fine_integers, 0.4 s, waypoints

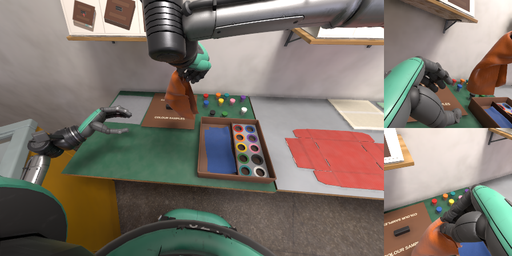R 481 92 366, 40 39 -83, 77 -64 8, 0, tips 14 41 125, 20 50 126, 3 49 125, -12 47 121, -28 49 110. L 392 297 210, 27 -88 -40, -91 -9 -41, 45, tips 15 -17 124, 21 -77 126, 4 -77 126, -13 -77 122, -28 -79 110. Base. Head 8 46. Camera 120 11 559, 62 10 -78, 14 -99 -1
48136,9233,36596,-25604,-12423,-8235,0,1360,4095,12499,1994,5043,12561,322,4854,12502,-1233,4693,12115,-2789,4885,10963,39243,29748,21043,14985,-17670,13965,4465,1479,-1729,12412,2082,-7667,12566,358,-7722,12560,-1270,-7732,12153,-2762,-7948,10966,0,0,0,1400,8030

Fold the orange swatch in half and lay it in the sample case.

48933,8199,36599,-27179,-9937,-8606,0,1735,6320,11663,1945,3682,12045,395,4451,12310,-1231,4683,12110,-2792,4885,10964,38603,27501,20322,16104,-14285,14274,4458,1499,-1755,12412,2079,-7679,12566,362,-7727,12556,-1267,-7710,12156,-2759,-7913,10964,-15,2,1,1413,8030
